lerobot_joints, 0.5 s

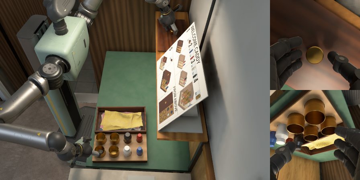R joints 80 113 -79 118 -71 33 -57, 326 -454 970, 21 51 -83, -93 37 -1, 66, tips 0 -43 145, 23 41 147, 0 41 147, -23 41 147. L joints 150 16 -140 87 -71 34 -89, 620 246 1214, 31 23 -92, 60 -80 0, 43, tips 0 31 145, 23 -30 147, 0 -30 146, -23 -30 146. Torso joints 700. Base. Camera 632 -901 2065, -13 61 -78, 98 20 0
{"right_j1.pos": 80.0, "right_j2.pos": 112.7, "right_j3.pos": -79.2, "right_j4.pos": 118.5, "right_j5.pos": -71.1, "right_j6.pos": 33.0, "right_j7.pos": -56.5, "right_grip.pos": 52, "right_thumb_x.pos": 0.0, "right_thumb_y.pos": -42.7, "right_thumb_z.pos": 144.8, "right_index_x.pos": 23.0, "right_index_y.pos": 41.2, "right_index_z.pos": 146.8, "right_middle_x.pos": 0.0, "right_middle_y.pos": 40.8, "right_middle_z.pos": 146.7, "right_ring_x.pos": -23.0, "right_ring_y.pos": 41.1, "right_ring_z.pos": 146.6, "left_j1.pos": 150.2, "left_j2.pos": 16.4, "left_j3.pos": -140.0, "left_j4.pos": 87.4, "left_j5.pos": -70.6, "left_j6.pos": 34.3, "left_j7.pos": -89.0, "left_grip.pos": 34, "left_thumb_x.pos": 0.0, "left_thumb_y.pos": 31.1, "left_thumb_z.pos": 144.8, "left_index_x.pos": 23.0, "left_index_y.pos": -29.6, "left_index_z.pos": 146.6, "left_middle_x.pos": 0.0, "left_middle_y.pos": -29.7, "left_middle_z.pos": 146.4, "left_ring_x.pos": -23.0, "left_ring_y.pos": -29.6, "left_ring_z.pos": 146.4, "t1.pos": 700.1, "forward.pos": 0.0, "left.pos": 0.0, "turn_left.pos": 0.0}

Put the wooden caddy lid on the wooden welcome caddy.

{"right_j1.pos": 80.0, "right_j2.pos": 112.7, "right_j3.pos": -79.2, "right_j4.pos": 118.4, "right_j5.pos": -71.1, "right_j6.pos": 33.0, "right_j7.pos": -56.6, "right_grip.pos": 53, "right_thumb_x.pos": 0.0, "right_thumb_y.pos": -43.2, "right_thumb_z.pos": 144.9, "right_index_x.pos": 23.0, "right_index_y.pos": 41.6, "right_index_z.pos": 146.8, "right_middle_x.pos": 0.0, "right_middle_y.pos": 41.1, "right_middle_z.pos": 146.7, "right_ring_x.pos": -23.0, "right_ring_y.pos": 41.5, "right_ring_z.pos": 146.6, "left_j1.pos": 150.2, "left_j2.pos": 16.3, "left_j3.pos": -140.0, "left_j4.pos": 87.2, "left_j5.pos": -70.6, "left_j6.pos": 34.4, "left_j7.pos": -89.0, "left_grip.pos": 8, "left_thumb_x.pos": 0.0, "left_thumb_y.pos": 21.1, "left_thumb_z.pos": 144.8, "left_index_x.pos": 23.0, "left_index_y.pos": -30.2, "left_index_z.pos": 146.7, "left_middle_x.pos": 0.0, "left_middle_y.pos": -5.5, "left_middle_z.pos": 140.0, "left_ring_x.pos": -23.0, "left_ring_y.pos": -30.2, "left_ring_z.pos": 146.5, "t1.pos": 700.1, "forward.pos": 0.0, "left.pos": 0.1, "turn_left.pos": 0.0}
